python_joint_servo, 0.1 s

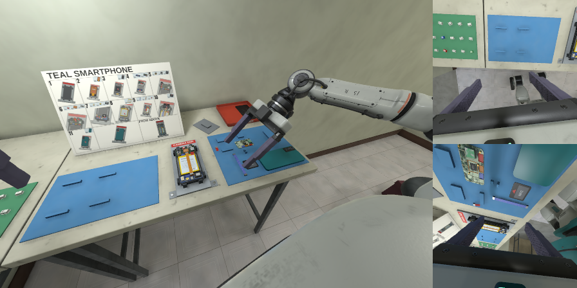R joints 90 83 -89 109 -52 70 -67, 407 -260 73, 8 67 -74, -100 7 -4, 109. L joints -34 136 55 100 128 -92 44, 418 249 208, 0 0 -100, 0 -100 0, 128. Torso joints 292. Head -28 42. Camera 143 -40 408, 65 -35 -67, -48 -88 0
right.servo_j([1.572, 1.445, -1.545, 1.901, -0.916, 1.219, -1.173])
right.gripper.move(0.109)
left.servo_j([-0.600, 2.371, 0.951, 1.739, 2.225, -1.608, 0.768])
left.gripper.move(0.128)
torso.move(0.292)
head.move(-0.497, 0.734)

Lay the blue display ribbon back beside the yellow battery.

right.servo_j([1.511, 1.524, -1.575, 1.912, -0.877, 1.138, -1.192])
left.servo_j([-0.600, 2.372, 0.951, 1.739, 2.225, -1.608, 0.768])
